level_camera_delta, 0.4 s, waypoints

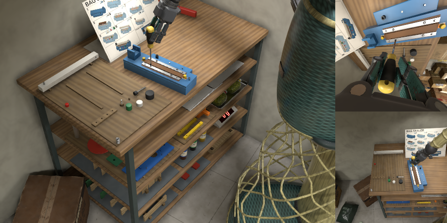R -52 1056 1531, -43 88 -19, 44 2 -90, 32. Base. Camera 1276, 0 70 71, 100 0 0

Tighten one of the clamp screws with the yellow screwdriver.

R503502490499559498468 B500500500
